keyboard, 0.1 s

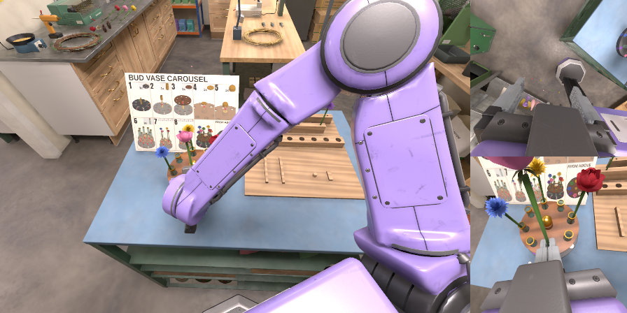R -116 480 328, -15 70 70, 98 0 21, 5. L -542 192 48, 0 100 0, 92 0 38, 94. Base. Head -23 50. Camera 635, 0 76 65, 100 0 0

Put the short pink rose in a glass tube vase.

R> a1 r6 w4 k1 z2
